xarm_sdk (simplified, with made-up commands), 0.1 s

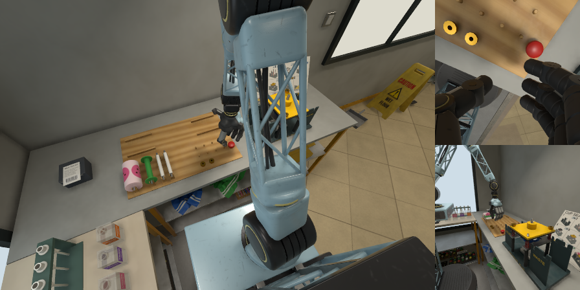R 538 -68 166, -1 -1 -100, 49 -87 0, 42, tips 0 -34 176, 30 31 178, 0 31 178, -30 32 178. Base. Head -19 53. Camera 10 179 889, 57 -20 -80, -33 -94 0
arm.set_servo_cartesian([538.4, -68.1, 165.7, 180.0, 0.7, 29.3])
arm.set_gripper_position(234)
arm.move_thumb(0.0, -33.9, 176.0)
arm.move_index(30.3, 31.2, 177.7)
arm.move_middle(0.0, 31.3, 177.8)
arm.move_ring(-30.3, 31.5, 177.8)
base.move(0.0, 0.0, 0.0)
head.move(-19.2, 53.1)

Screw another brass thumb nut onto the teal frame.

arm.set_servo_cartesian([536.5, -34.4, 154.6, 180.2, 0.2, 46.8])
arm.set_gripper_position(236)
arm.move_thumb(0.0, -33.3, 175.2)
arm.move_index(30.3, 31.3, 177.7)
arm.move_middle(0.0, 31.4, 177.7)
arm.move_ring(-30.3, 31.1, 177.8)
